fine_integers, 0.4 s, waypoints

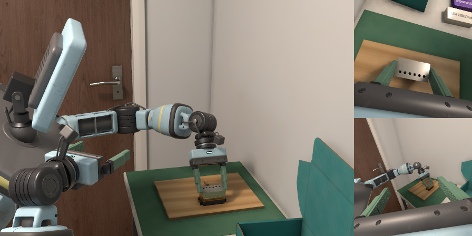R 386 -140 1132, 38 92 -7, 93 -37 3, 110. L 643 209 859, 17 -56 -81, -96 -29 0, 71. Camera 599 -1050 1552, -5 94 -35, 100 6 1
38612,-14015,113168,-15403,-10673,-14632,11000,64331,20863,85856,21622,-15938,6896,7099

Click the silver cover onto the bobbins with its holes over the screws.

38615,-14014,113160,-15404,-10676,-14632,11000,64328,20903,85068,21711,-15870,6972,6101
